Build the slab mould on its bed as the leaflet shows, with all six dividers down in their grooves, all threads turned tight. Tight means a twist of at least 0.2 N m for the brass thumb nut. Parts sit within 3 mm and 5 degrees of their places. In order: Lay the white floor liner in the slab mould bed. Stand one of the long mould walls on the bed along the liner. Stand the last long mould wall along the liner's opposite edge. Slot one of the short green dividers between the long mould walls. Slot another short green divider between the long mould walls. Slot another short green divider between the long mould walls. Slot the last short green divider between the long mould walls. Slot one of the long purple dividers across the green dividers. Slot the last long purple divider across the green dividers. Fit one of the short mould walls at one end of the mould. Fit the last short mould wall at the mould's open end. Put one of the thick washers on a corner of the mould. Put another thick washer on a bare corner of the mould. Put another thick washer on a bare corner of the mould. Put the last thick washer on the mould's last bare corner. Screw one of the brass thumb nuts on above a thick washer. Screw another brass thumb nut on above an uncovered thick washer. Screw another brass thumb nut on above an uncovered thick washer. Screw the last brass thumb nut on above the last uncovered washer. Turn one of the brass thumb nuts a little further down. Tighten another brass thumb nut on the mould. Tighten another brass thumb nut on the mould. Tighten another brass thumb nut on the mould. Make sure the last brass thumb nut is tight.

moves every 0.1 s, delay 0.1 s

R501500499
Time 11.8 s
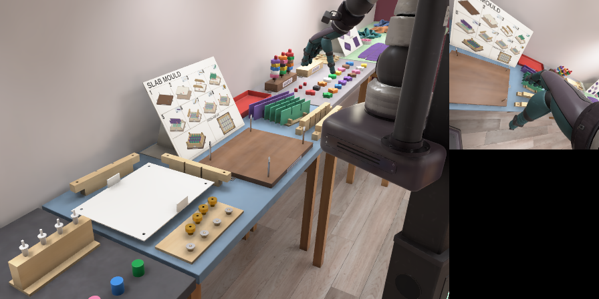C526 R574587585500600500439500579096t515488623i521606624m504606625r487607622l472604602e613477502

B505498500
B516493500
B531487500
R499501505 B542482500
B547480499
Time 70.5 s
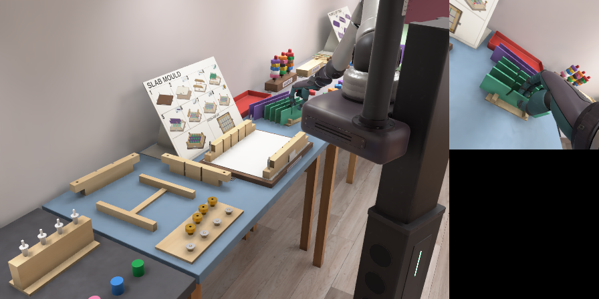C526 R574650667488598513430482569011t515534625i524560625m506560625r490540566l478539559e616534592

hold
R499499499
Rm500500499
hold
hold
Rt500506500i498498500m499496500
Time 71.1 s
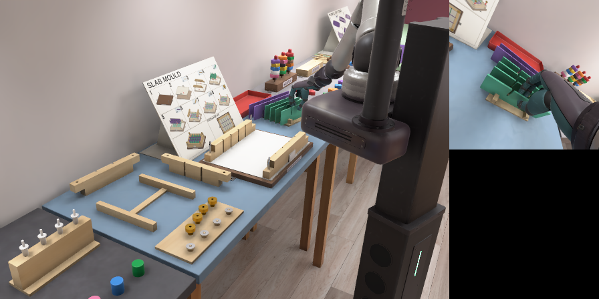C526 R574650666488598513430482569011t515534625i524560625m506559625r490540566l478539559e616534592

Rm499497500
Rt501506499i498498500m499496499
Ri499497500m499496498
Rt501505499m499495498
Rt500507498i500496499
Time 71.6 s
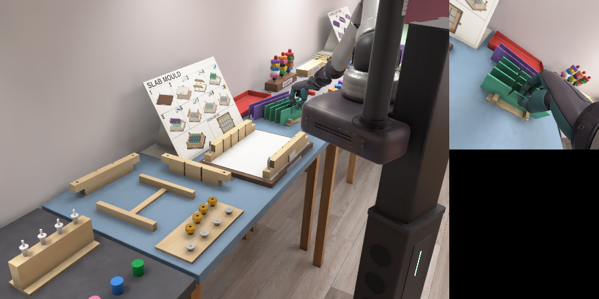C526 R574650666488598513430482569002t515539624i521556626m505555625r490540566l478539559e616534592

Rt500508498i500495499m499495498
Ri499494498
Rm500494497
Ri499494498
hold
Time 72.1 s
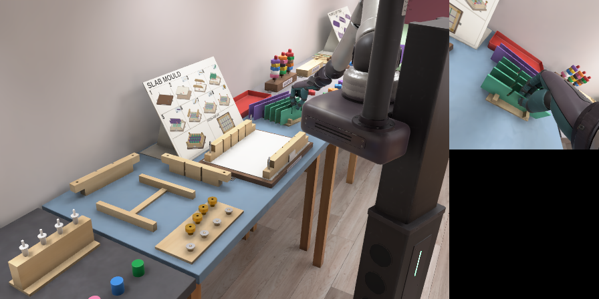C526 R574650666488598513430482569000t515539625i521554625m504554624r490540566l478539559e616534592

hold
R500485498
R500469498e494475492
R500452499e489462487
R499443497500501499500e486455483
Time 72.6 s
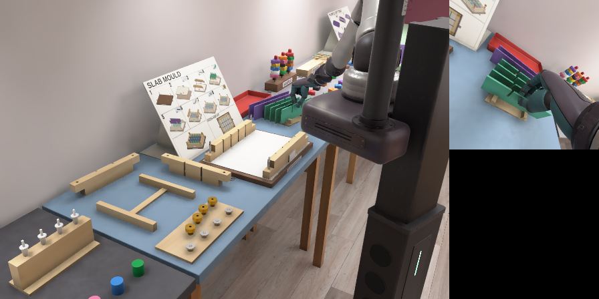C526 R574644666488598513430482569000t515539625i521554625m504554624r490540566l478539559e614527589

R493442489499506499500e489451476
R488449479499511500500e495452472
R487466474499513500500e506466475
R487483475499512500500e507479483
R488496477498511500500e496486490
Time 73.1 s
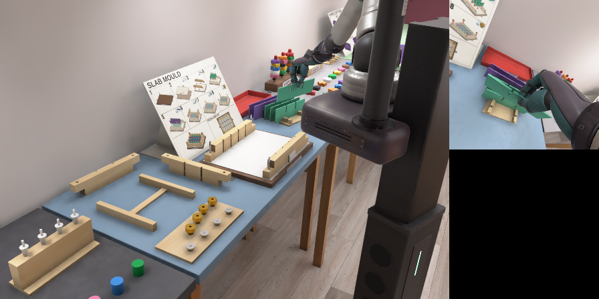C526 R570623659490598514441483579000t515539625i521554625m504553624r490540566l478539559e614509579

R488500478498511500500e473483493
R488500478498511499500e456480494
R486499474499513499500
R483498467498518499500
R480498462498522500500
